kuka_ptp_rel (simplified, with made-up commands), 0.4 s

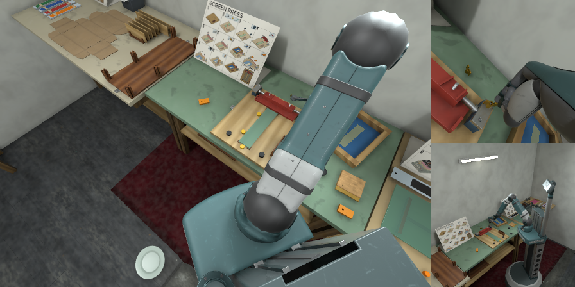R joints 54 37 116 -20 0, 412 -455 75, 10 -14 -99, 59 -79 17, 0, tips 21 44 80, 18 47 124, 6 44 74. Torso joints 695. Base. Camera 2 150 766, 47 -18 -87, -35 -94 0

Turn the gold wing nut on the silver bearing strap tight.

PTP_REL {A1 0.16, A2 0.24, A3 -0.73, A4 0.46, A5 -0.01}
